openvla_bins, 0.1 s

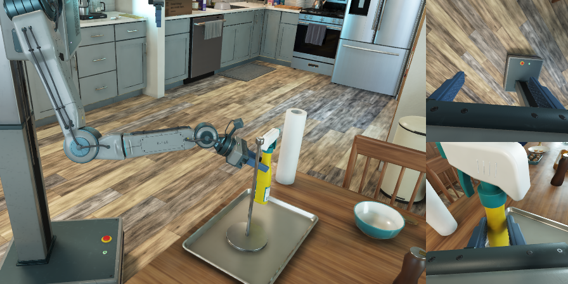R 160 72 1141, 87 45 20, -3 44 -90, 32. L -252 -551 1669, -7 90 44, 17 45 -88, 110. Camera 728, 6 -90 -44

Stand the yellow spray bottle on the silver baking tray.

128 130 129 128 128 128 60 128 128 128 128 128 128 255
